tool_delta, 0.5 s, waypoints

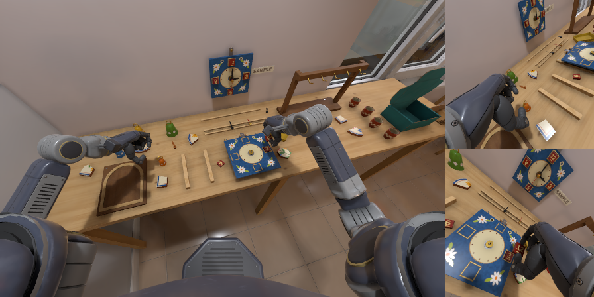R 182 510 403, 0 100 0, -26 0 96, 12, tips 17 28 107, 17 65 108, 7 45 65, -10 42 58, -22 41 52. L -271 497 329, 34 94 0, -16 6 -99, 20, tips 16 -23 106, 17 -71 107, 6 -44 74, -10 -41 66, -21 -39 59. Base. Head 0 55. Camera 1488, 0 82 57, 100 0 0

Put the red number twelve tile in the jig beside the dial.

R542561550500500500488t500503498i500495498m500499501r499499500l500499500 L499500500500500500499t500501501m500500500r500500499l500500500 B500500500
